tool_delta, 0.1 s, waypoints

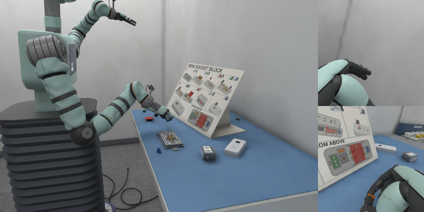R 41 337 937, 43 82 38, 66 0 -75, 0, tips 15 31 90, 16 45 92, 6 37 54. L -160 -125 1422, 90 42 -14, -12 -7 -99, 81, tips 13 10 103, 18 -89 104, 3 -89 105. Base. Camera 373, 0 28 96, 100 1 0

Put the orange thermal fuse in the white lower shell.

R500501500t501506498i501495497m500501498 L500500500500500500500 B499500500
